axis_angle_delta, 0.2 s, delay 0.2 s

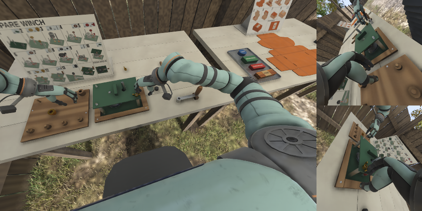R 424 -55 108, 11 5 -99, 50 86 10, 34, tips 12 17 104, 19 65 105, 5 62 105. L 473 276 86, 0 0 -100, -27 96 0, 26, tips 13 -20 105, 20 -59 106, 5 -59 106. Base. Camera 130 -20 500, 47 -17 -87, -28 -96 4

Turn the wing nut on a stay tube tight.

right position: -2.0 3.5 1.2; rotation: -0.19 0.65 0.74 0.3; gripper: 3.1; thumb: 0.0 0.0 0.0; index: 0.1 -0.6 0.0; middle: 0.0 0.0 0.0
left position: -0.1 -0.1 0.0; thumb: 0.0 0.1 0.0; index: 0.0 0.0 0.0; middle: 0.0 0.0 0.0
base: 0.0 0.0 0.0
